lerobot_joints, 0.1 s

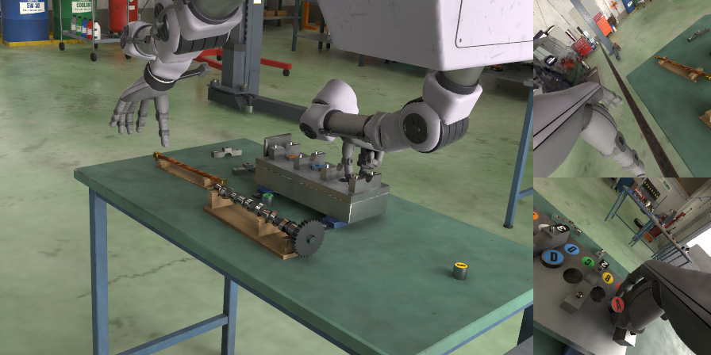R joints 19 10 62 -28 -85 88, 479 -467 101, -9 0 -100, 0 -100 0, 15, tips 14 24 124, 22 65 126, 5 44 63, -12 43 56, -28 39 51. L joints 59 -18 21 157 46 -156, 705 -47 209, 0 0 -100, -100 0 0, 96, tips 15 12 123, 26 -105 124, 5 -106 125, -16 -106 122, -40 -102 103. Torso joints 620. Base. Camera -465 698 609, 69 -64 -33, -66 -75 6
{"right_j1.pos": 19.1, "right_j2.pos": 10.1, "right_j3.pos": 62.4, "right_j4.pos": -27.9, "right_j5.pos": -84.7, "right_j6.pos": 88.2, "right_grip.pos": 16, "right_thumb_x.pos": 13.9, "right_thumb_y.pos": 24.4, "right_thumb_z.pos": 124.4, "right_index_x.pos": 22.0, "right_index_y.pos": 64.5, "right_index_z.pos": 125.7, "right_middle_x.pos": 5.0, "right_middle_y.pos": 44.2, "right_middle_z.pos": 62.8, "right_ring_x.pos": -11.8, "right_ring_y.pos": 42.8, "right_ring_z.pos": 56.0, "right_little_x.pos": -27.6, "right_little_y.pos": 39.4, "right_little_z.pos": 51.0, "left_j1.pos": 58.7, "left_j2.pos": -17.9, "left_j3.pos": 20.6, "left_j4.pos": 156.5, "left_j5.pos": 45.8, "left_j6.pos": -156.3, "left_grip.pos": 100, "left_thumb_x.pos": 15.0, "left_thumb_y.pos": 12.0, "left_thumb_z.pos": 123.1, "left_index_x.pos": 25.9, "left_index_y.pos": -105.4, "left_index_z.pos": 124.4, "left_middle_x.pos": 5.0, "left_middle_y.pos": -106.2, "left_middle_z.pos": 125.3, "left_ring_x.pos": -16.1, "left_ring_y.pos": -106.3, "left_ring_z.pos": 121.7, "left_little_x.pos": -39.7, "left_little_y.pos": -102.0, "left_little_z.pos": 103.2, "t1.pos": 620.4, "forward.pos": 0.0, "left.pos": 0.0, "turn_left.pos": 0.0}

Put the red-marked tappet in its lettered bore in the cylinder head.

{"right_j1.pos": 19.1, "right_j2.pos": 10.1, "right_j3.pos": 62.4, "right_j4.pos": -27.9, "right_j5.pos": -84.7, "right_j6.pos": 88.2, "right_grip.pos": 18, "right_thumb_x.pos": 13.9, "right_thumb_y.pos": 21.4, "right_thumb_z.pos": 124.3, "right_index_x.pos": 22.0, "right_index_y.pos": 67.2, "right_index_z.pos": 125.8, "right_middle_x.pos": 5.0, "right_middle_y.pos": 44.3, "right_middle_z.pos": 62.7, "right_ring_x.pos": -11.6, "right_ring_y.pos": 42.8, "right_ring_z.pos": 55.9, "right_little_x.pos": -27.4, "right_little_y.pos": 39.5, "right_little_z.pos": 50.9, "left_j1.pos": 58.7, "left_j2.pos": -17.9, "left_j3.pos": 20.6, "left_j4.pos": 156.5, "left_j5.pos": 45.8, "left_j6.pos": -156.3, "left_grip.pos": 100, "left_thumb_x.pos": 15.0, "left_thumb_y.pos": 12.0, "left_thumb_z.pos": 123.1, "left_index_x.pos": 25.9, "left_index_y.pos": -105.4, "left_index_z.pos": 124.4, "left_middle_x.pos": 5.0, "left_middle_y.pos": -106.2, "left_middle_z.pos": 125.3, "left_ring_x.pos": -16.1, "left_ring_y.pos": -106.3, "left_ring_z.pos": 121.7, "left_little_x.pos": -39.7, "left_little_y.pos": -102.0, "left_little_z.pos": 103.2, "t1.pos": 620.4, "forward.pos": 0.1, "left.pos": 0.0, "turn_left.pos": 0.0}
